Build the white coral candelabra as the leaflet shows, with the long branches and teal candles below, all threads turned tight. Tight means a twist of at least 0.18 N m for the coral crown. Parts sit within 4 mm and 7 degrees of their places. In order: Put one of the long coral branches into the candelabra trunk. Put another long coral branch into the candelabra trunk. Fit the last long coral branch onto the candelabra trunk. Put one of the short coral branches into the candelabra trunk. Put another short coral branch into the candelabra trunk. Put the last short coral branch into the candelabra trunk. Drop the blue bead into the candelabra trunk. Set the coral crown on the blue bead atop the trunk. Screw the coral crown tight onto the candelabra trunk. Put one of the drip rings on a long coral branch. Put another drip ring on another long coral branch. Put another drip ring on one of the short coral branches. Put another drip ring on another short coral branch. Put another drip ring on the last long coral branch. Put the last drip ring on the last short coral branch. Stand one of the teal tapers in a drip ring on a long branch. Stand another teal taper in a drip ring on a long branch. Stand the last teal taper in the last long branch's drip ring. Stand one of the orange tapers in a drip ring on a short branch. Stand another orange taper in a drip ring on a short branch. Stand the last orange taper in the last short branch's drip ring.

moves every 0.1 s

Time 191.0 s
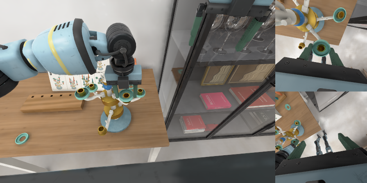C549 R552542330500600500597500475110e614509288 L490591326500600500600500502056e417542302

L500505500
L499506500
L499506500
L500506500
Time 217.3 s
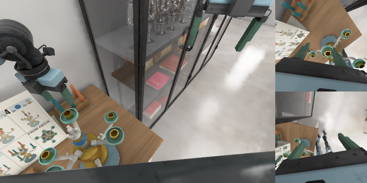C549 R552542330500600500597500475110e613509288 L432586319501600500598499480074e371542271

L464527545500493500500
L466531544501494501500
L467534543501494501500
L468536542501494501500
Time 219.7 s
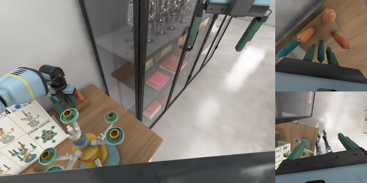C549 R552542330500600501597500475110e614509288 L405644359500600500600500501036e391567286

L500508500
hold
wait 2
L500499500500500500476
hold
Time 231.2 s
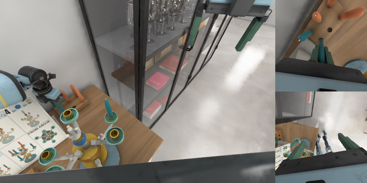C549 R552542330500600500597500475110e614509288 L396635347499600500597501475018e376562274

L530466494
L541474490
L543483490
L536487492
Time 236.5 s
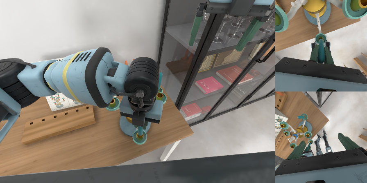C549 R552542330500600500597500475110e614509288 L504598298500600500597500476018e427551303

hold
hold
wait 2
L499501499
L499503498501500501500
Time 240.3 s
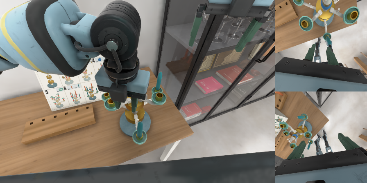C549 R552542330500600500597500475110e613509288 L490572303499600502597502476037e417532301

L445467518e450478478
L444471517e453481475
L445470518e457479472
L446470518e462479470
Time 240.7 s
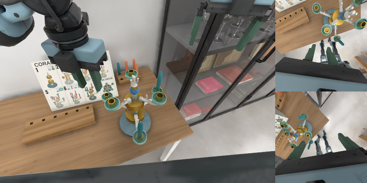C549 R552542330500600501597500475110e614508288 L466559310500600501597501476037e396522290

L445472518e467482470
L446471518e472482470
L449473517499500500500e479482473
L457477514e484486478
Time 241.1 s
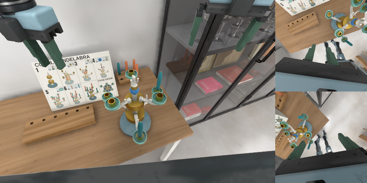C549 R552542330500600500597500475110e614509288 L444547318500600500597500476037e383515278

L467483511e490489484
L477488508e494489487
L485491505e496491490
L494496502e499497497
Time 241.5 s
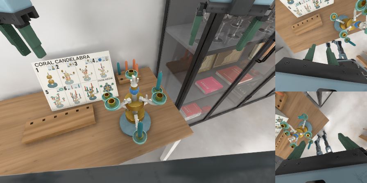C549 R552542330500600501597500475110e614509288 L435542321500600500597500476037e380511272

Le500500500
L500500501
hold
B501500501
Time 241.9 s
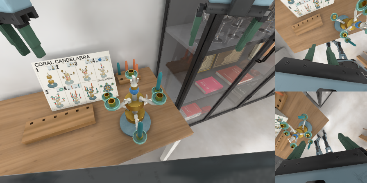C549 R552542330500600500597500475110e614509288 L435542321499600500597501476037e380510272

B506502508
B514505522
B523509537
B531512550
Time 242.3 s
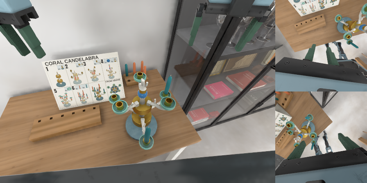C549 R552542330500600501597500475110e615509285 L435542321499600500597501476037e381511273

B538515560
B542517567
B545518572
L499500500 B546518574
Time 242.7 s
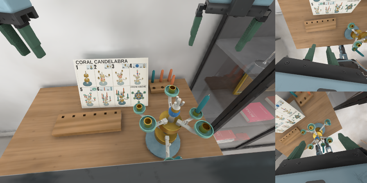C549 R552542330500600500597500475110e616509282 L435542321499600500597501476037e382510273

B545518572
B541517567
B536515559
B530512549
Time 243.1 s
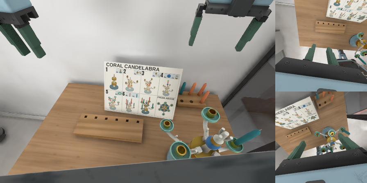C549 R552542330500600500597500475110e616509284 L435542321500600500597500476037e382510272

B522508536
B513504522
hold
hold
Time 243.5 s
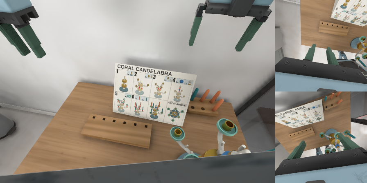C549 R552542330500600500597500475110e613509288 L435542321500600500597500476037e380510271

hold
hold
hold
hold
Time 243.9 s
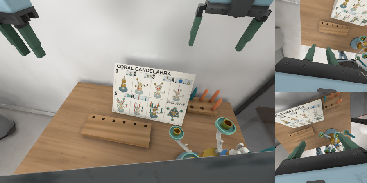C549 R552542330500600500597500475110e614509288 L435542321499600500597501476037e380510272

hold
hold
R501500510500500500460
R501500523500500500460
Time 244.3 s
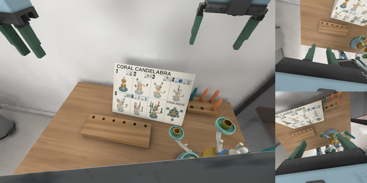C549 R553542333500600501597500475096e613509289 L435542321499600500597501476037e380510272

R501501537500500500460
R502502547500500500460
R504505555500500500462e471503521
R507511558e469504520
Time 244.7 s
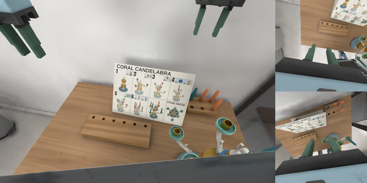C549 R554543354500600500597500475039e604510296 L435542321499600500597501476037e380510272

R512521556
R516531550
R521543538
R524550526
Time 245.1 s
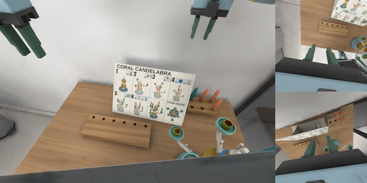C549 R561558373500600500597500474037e594517304 L435542321499600500597501476037e380510272

R526554513
R526556504
R527557498500500500500
R526557495
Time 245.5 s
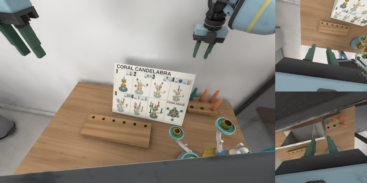C549 R573582374500600500597500474037e601529304 L435542321499600500597501476037e380510272

R525557494e521522492
R525556494
R525554494
R523552494500499500500
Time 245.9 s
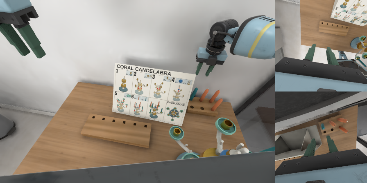C549 R583606372500600500597500475037e609538300 L435542321499600500597501476037e380510272

R518544495
R512535497
R506524499
R502516499
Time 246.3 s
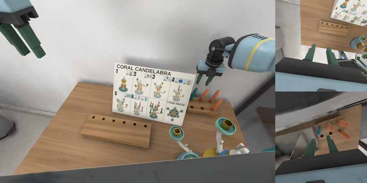C549 R588620370500600500597500475037e611546299 L435542321499600500597501476037e380510272

R500508500
R500503500
hold
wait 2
R496507504
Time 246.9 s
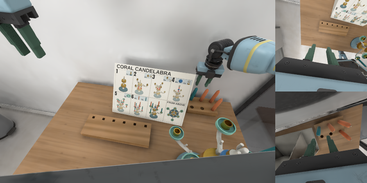C549 R588621370500600500597500475037e611547299 L435542321499600500597501476037e380510272

R492516508
R493531507
R497540504
R500542501
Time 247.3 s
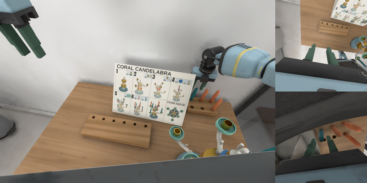C549 R585633373500600500597500475037e605554302 L435542321499600500597501476037e380510272

R500536500
R500527499
R500517500
R500508500
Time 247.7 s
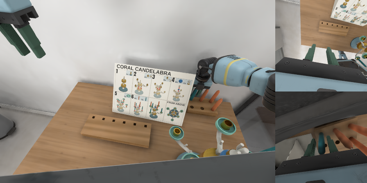C549 R585645373500600500597500475037e601561303 L435542321499600500597501476037e380510272

R500503500
hold
hold
R500500500500500500476
hold
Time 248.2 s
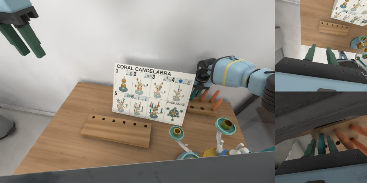C549 R585646373500600500597500475036e600561303 L435542321499600500597501476037e380510272

hold
hold
hold
hold
R500498500
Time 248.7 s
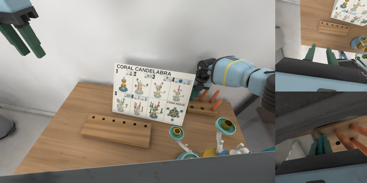C549 R585646373500600500597500475017e600561303 L435542321499600500597501476037e380510272

R500491500
R500483500
R500475500e507482500
R500469499
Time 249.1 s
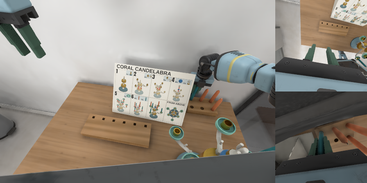C549 R585638373500600500597500475017e603557303 L435542321499600500597501476037e380511272

R502459496
R504451491499500500500
R507443487
R507442481
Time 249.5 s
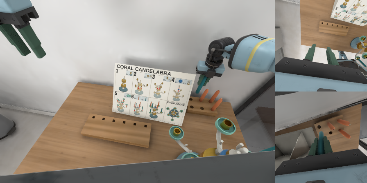C549 R587616369500600500597500475017e611545299 L435542321499600500597501476037e380511272

R504444474
R498448468
R487460460
R477472453e520485478
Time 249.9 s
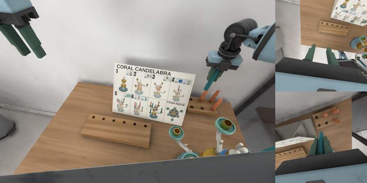C549 R584597354500600500597500475017e623536289 L435542321499600500597501476037e380511272

R468486450
R462495451
R456504457
R454508465
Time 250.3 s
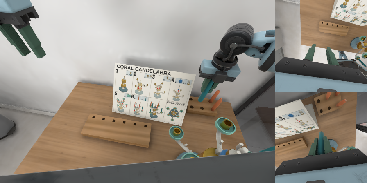C549 R568595334500600500597500475017e627533284 L435542321499600500597501476037e380511272

R457511477e485498516
R464512489500500500500
R474510496
R483508499
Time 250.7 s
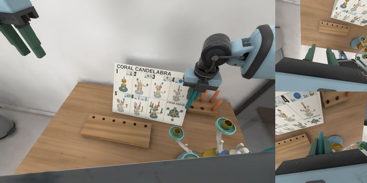C549 R555599329501600500597499475017e621533290 L435542321499600500597501476037e380510272

R492504501
R497501501
hold
hold
B499500500
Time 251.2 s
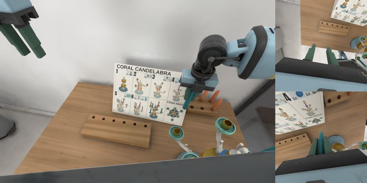C549 R553600330500600500597500475017e619533292 L435542321499600500597501476037e380510272

B490502500
B477504500
B466506500
B466506500
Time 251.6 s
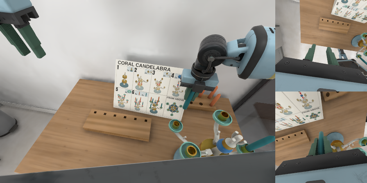C549 R553600330500600500597500475017e619534294 L435542321499600500597501476037e380510274

B477505500
hold
hold
hold
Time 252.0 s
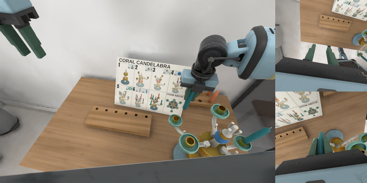C549 R553600330500600499597499475017e619533291 L435542321499600500597500476037e380510271

hold
hold
hold
hold
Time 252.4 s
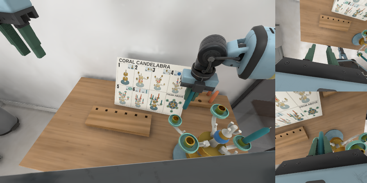C549 R553600330500600500597500475017e619533292 L435542321499600500597501476037e380510272

hold
hold
hold
R495496493
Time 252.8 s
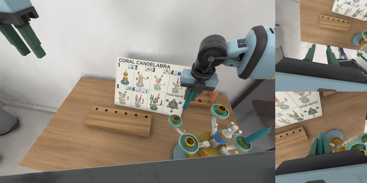C549 R553600330500600500597500475017e619533292 L435542321499600500597501476037e380510272

R490491487
R483485479
R479483474
R481490474500500500500
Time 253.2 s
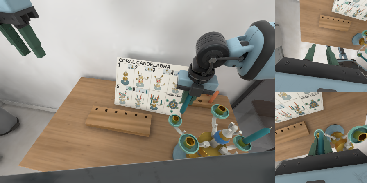C549 R546594320501600500597500475017e618531293 L435542321499600500597501476037e380510272

R485498480
R491506489
R496510496
R499508498
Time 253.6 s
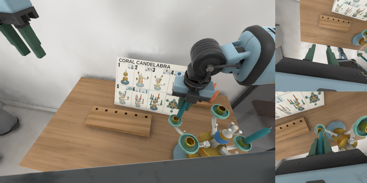C549 R542597316500600500597500475017e616531294 L435542321499600500597501476037e380510272

R500503499
R500501500
hold
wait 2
R499500501
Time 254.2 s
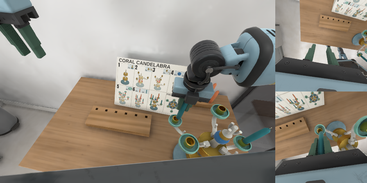C549 R542597316500600500597500475017e616532295 L435542321499600500597501476037e380510272

R499502502
R498504503
R498505503
R498504503499500499500
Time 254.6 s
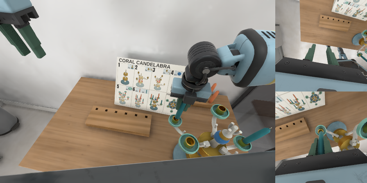C549 R541599317500600500597499475017e615532295 L435542321499600500597501476037e380510272

R498504503
R498505502
R499505502
R500504501e498498501
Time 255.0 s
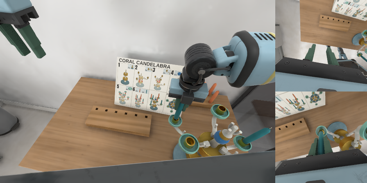C549 R541601318501600499597499475017e613533297 L435542321499600500597501476037e380510272

R500503500
R500502500
R500503500 L500500500
R500504500
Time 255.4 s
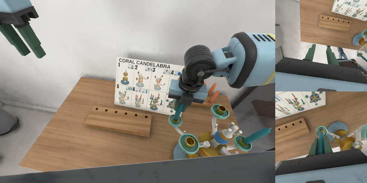C549 R541602318501600499597499475017e613533297 L435542321499600500597501476037e380510272

R500504500
R500505500
R500506500
R500506499
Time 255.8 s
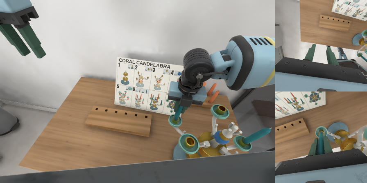C549 R541604318501600499597499475017e613534297 L435542321499600500597501476037e380510272

R500505499
R501505500
R501505500
R500506500
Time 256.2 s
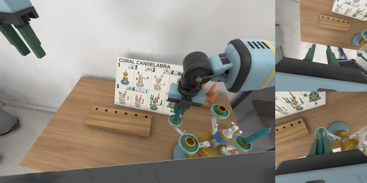C549 R541607318501600499597499475017e613535297 L435542321499600500597501476037e380510272

hold
R500502500
R500500500
hold
R500500500499500500520
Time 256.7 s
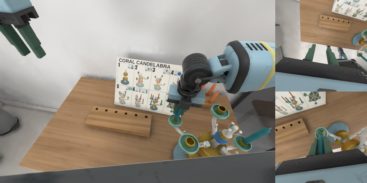C549 R541608317501600499597499475017e613536297 L435542321499600500597501476037e380510272

hold
hold
hold
hold
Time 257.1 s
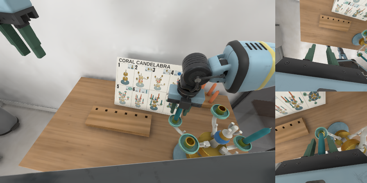C549 R541608318501600498597498475037e613536297 L435542321499600500597501476037e380510272

R500493500
R500484500
R500473500
R500466500
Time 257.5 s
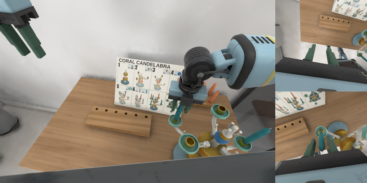C549 R541601317501600498597498475037e613533297 L435542321499600500597501476037e380510272

R503456505e502478494
R508450510501501499500e505475491
R520468523502502499500
R533500536503502499500
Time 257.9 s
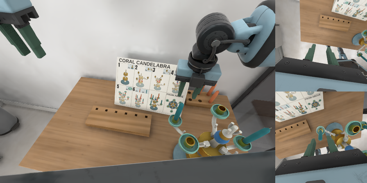C549 R545584323502600500597498474037e616525293 L435542321500600500597501476037e380510272

R541521545503503499500
R543526547504504498500
R542526546504504498500e507512496
R542526545504503498500e504510498
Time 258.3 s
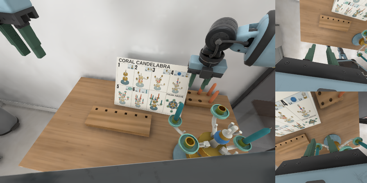C549 R563593342504600504595498469037e620532290 L435542321499600500597501476037e380510272

R542526546505503499500
R542527546505503499500
R542528547505503498500
R541527547505503498500
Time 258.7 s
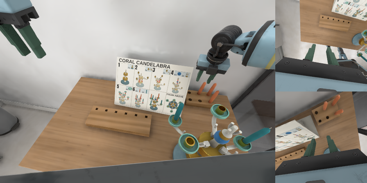C549 R581604361506599510593498464037e620537292 L435542321499600500597501476037e380511272

R541526546505503499500
R540526545504503499500
R535525539504503499500
R526523530504502499500
